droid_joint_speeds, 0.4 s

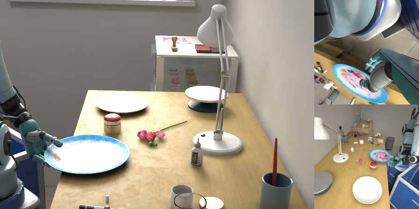R joints -134 -42 68 123 -45 74 -37, 309 211 6, 95 31 0, 4 -13 -99, 35, tips 18 29 148, 25 82 149, 5 82 149, -15 83 145, -33 85 130. Camera 1479 -583 727, -63 68 -37, 73 69 3

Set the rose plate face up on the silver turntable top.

[0.00, 0.00, 0.00, 0.00, 0.00, 0.00, 0.00, 0.78, 0.000, 0.014, 0.000, -0.002, -0.012, -0.001, 0.000, -0.015, 0.000, 0.000, -0.015, 0.000, 0.000, -0.014, 0.000]
